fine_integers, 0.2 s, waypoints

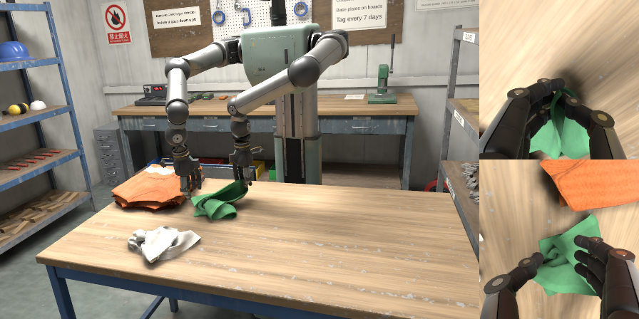R 588 -155 900, -19 -2 -98, -94 -29 19, 43, tips 0 -31 145, 23 29 147, 0 29 147, -23 29 147. L 416 -20 874, 0 0 -100, 65 76 0, 1, tips 0 5 142, 23 -1 144, 0 -13 147, -23 -4 144. Base. Camera 1580 654 1449, -81 -48 -33, -48 87 -8
58802,-15456,90003,24096,-17885,-2178,4282,0,-3126,14497,2303,2932,14682,0,2926,14672,-2303,2930,14691,41604,-2044,87443,10933,29449,-71,52,0,497,14243,2303,-146,14372,0,-1326,14706,-2303,-381,14397,0,0,0

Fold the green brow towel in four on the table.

58767,-15370,88392,22613,-19222,-2711,4158,0,-3056,14497,2303,2863,14682,0,2949,14672,-2303,2848,14692,41604,-2045,87448,10932,29449,-63,0,0,-490,13733,2303,-117,14367,0,-123,14298,-2303,-291,14388,3,-2,-1
